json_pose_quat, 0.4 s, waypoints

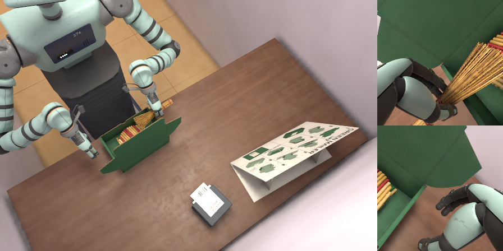R 438 -156 927, 0 14 -99, 100 -5 -1, 50, tips 13 8 104, 18 71 105, 4 70 105. L 449 134 905, 0 0 -100, -100 0 0, 20, tips 12 -20 105, 18 -53 106, 4 -52 105. Base. Camera 926 -92 2051, -28 25 -93, 60 80 3
{"right": {"position": [0.438, -0.156, 0.927], "rotation": [0.051, -0.723, -0.687, -0.050], "gripper": 0.050, "thumb": [0.013, 0.008, 0.104], "index": [0.018, 0.071, 0.105], "middle": [0.004, 0.070, 0.105]}, "left": {"position": [0.449, 0.134, 0.905], "rotation": [0.002, -0.707, 0.707, -0.001], "gripper": 0.020, "thumb": [0.012, -0.020, 0.105], "index": [0.018, -0.053, 0.106], "middle": [0.004, -0.052, 0.105]}, "base": [0.000, 0.000, 0.000]}

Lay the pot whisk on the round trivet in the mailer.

{"right": {"position": [0.438, -0.153, 0.928], "index": [0.018, 0.070, 0.105]}, "left": {"position": [0.455, 0.108, 0.906], "rotation": [0.001, -0.707, 0.707, -0.002], "gripper": 0.004, "thumb": [0.014, -0.032, 0.102], "index": [0.017, -0.046, 0.104], "middle": [0.004, -0.048, 0.103]}}
